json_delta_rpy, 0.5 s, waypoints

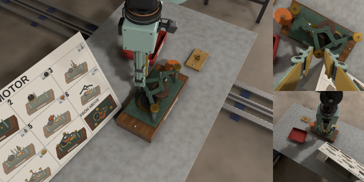R 826 305 146, 0 0 -100, 95 32 0, 32. Camera 1309 573 834, -50 -30 -81, -51 86 0

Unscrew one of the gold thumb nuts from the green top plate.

{"arm": {"rotation": {"roll": 0.0, "pitch": 0.0, "yaw": -47.1}}}
